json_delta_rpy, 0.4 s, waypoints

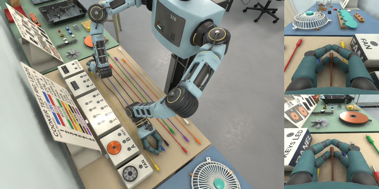R 403 -348 31, 0 -91 -42, -100 0 0, 0, tips 19 -7 130, 19 6 130, -19 13 131, -19 -11 131. L 393 353 32, -1 91 -42, 100 1 0, 0, tips 19 7 131, 19 -5 131, -19 -12 131, -19 11 131. Base. Camera 664 572 912, -36 -48 -80, -83 55 4

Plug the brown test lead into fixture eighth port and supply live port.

{"right": {"position": {"x": -0.9, "y": 2.8, "z": 30.0}, "rotation": {"roll": 0.0, "pitch": -0.1, "yaw": -0.1}, "thumb": {"thumb_x": 0.0, "thumb_y": 2.4, "thumb_z": -1.0}, "index": {"index_x": 0.0, "index_y": -3.7, "index_z": -1.9}, "middle": {"middle_x": 0.0, "middle_y": -8.4, "middle_z": -3.1}, "ring": {"ring_x": 0.0, "ring_y": 7.0, "ring_z": -2.9}}, "left": {"position": {"x": -0.8, "y": -2.4, "z": 29.7}, "rotation": {"roll": 0.0, "pitch": -0.1, "yaw": 0.1}, "thumb": {"thumb_x": 0.0, "thumb_y": -4.3, "thumb_z": -1.4}, "index": {"index_x": 0.0, "index_y": 5.9, "index_z": -3.0}, "middle": {"middle_x": 0.0, "middle_y": 8.9, "middle_z": -3.1}, "ring": {"ring_x": 0.0, "ring_y": -8.9, "ring_z": -3.1}}, "base": {"forward": -0.1, "left": -0.1, "turn_left": 0.0}}
